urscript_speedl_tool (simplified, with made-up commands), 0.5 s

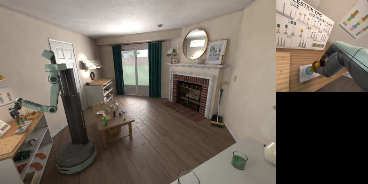R -1560 669 1290, -1 100 1, -97 -1 24, 13, tips 20 34 148, 21 79 150, 8 54 76, -14 52 68. Base. Camera 853, -1 29 96, 100 4 0

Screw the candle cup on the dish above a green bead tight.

speedl(in_tool([0.000, 0.000, 0.000, 0.00, 0.00, 0.00]), a=5)
rq_move(235)
set_thumb([-0.043, -0.008, 0.004])
set_index([0.037, 0.008, 0.004])
set_middle([0.000, 0.000, 0.010])
set_ring([0.000, -0.002, 0.008])
set_base([0.000, 0.000, 0.000])
